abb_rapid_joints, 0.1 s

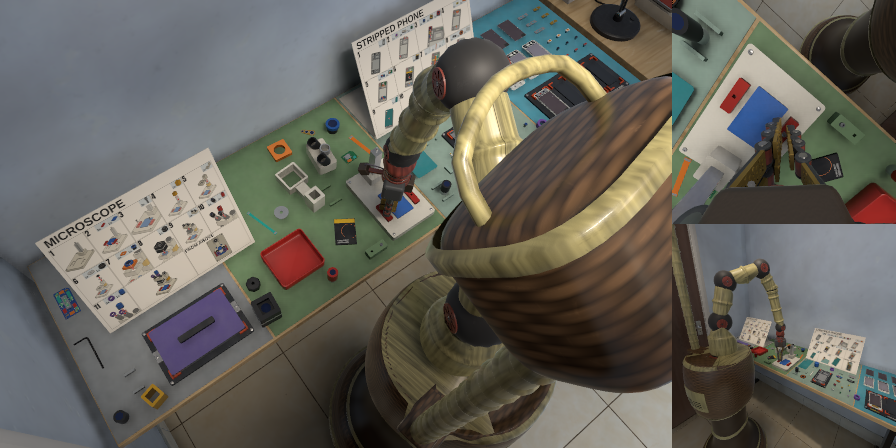R joints 32 13 44 108 1 15 116, 384 -221 848, 0 0 -100, -51 86 0, 7. Torso joints 277. Base. Camera 42 404 2092, 29 -35 -89, -73 -68 3
MoveAbsJ [32.2,13.2,43.5,107.5,1.1,15.4,116.1], vmax, fine, tool0;
g_MoveTo 6.6;
Set_torso [276.9];
Set_base [0.0,0.0,0.0];

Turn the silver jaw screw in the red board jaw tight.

MoveAbsJ [32.0,13.2,43.6,107.8,1.0,15.2,128.3], vmax, fine, tool0;
g_MoveTo 0.0;
Set_base [0.1,0.2,0.0];
